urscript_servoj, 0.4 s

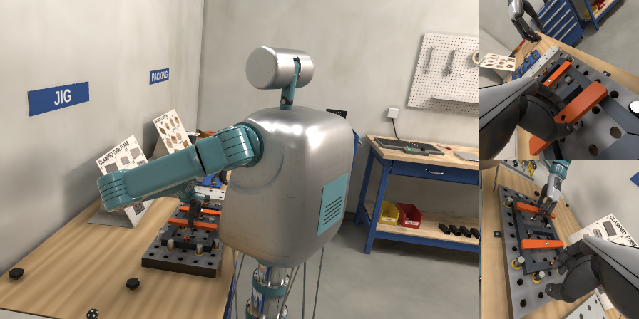R joints 56 68 -70 117 89 -50 -29, 382 -220 168, 0 0 -100, 34 94 0, 27, tips 15 26 124, 24 68 125, 6 68 125. L joints 60 44 -95 125 37 -50 32, 318 62 97, -2 1 -100, -49 87 2, 25, tips 16 -27 124, 23 -67 126, 6 -66 125. Torso joints 430. Base. Camera -491 939 733, 56 -77 -30, -79 -60 10
servoj([0.9788, 1.1828, -1.2206, 2.0409, 1.5547, -0.8683, -0.5148]) # right
rq_move(182) # right
set_thumb([0.015, 0.026, 0.124]) # right
set_index([0.024, 0.068, 0.125]) # right
set_middle([0.006, 0.068, 0.125]) # right
servoj([1.0533, 0.7632, -1.6587, 2.1840, 0.6438, -0.8712, 0.5566]) # left
rq_move(189) # left
set_thumb([0.016, -0.027, 0.124]) # left
set_index([0.023, -0.067, 0.126]) # left
set_middle([0.006, -0.066, 0.125]) # left
set_torso([0.430])
set_base([0.000, 0.000, 0.0000])

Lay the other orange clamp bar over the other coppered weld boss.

rq_move(183) # right
set_thumb([0.015, 0.025, 0.124]) # right
servoj([1.0309, 0.7568, -1.6639, 2.1627, 0.6219, -0.8558, 0.5540]) # left
rq_move(229) # left
set_thumb([0.016, -0.044, 0.119]) # left
set_index([0.022, -0.058, 0.123]) # left
set_middle([0.006, -0.058, 0.122]) # left
set_base([0.000, 0.000, -0.0003])
